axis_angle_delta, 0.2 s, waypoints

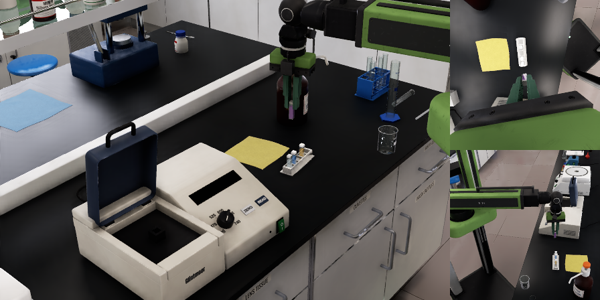R 461 416 1026, 1 0 -100, -63 -78 0, 12. Camera -1068 906 1813, 85 -17 -50, -21 -98 -3

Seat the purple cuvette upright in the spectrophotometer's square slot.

position: -5.8 4.0 0.0; rotation: 0.00 0.05 1.00 9.5; gripper: 0.9
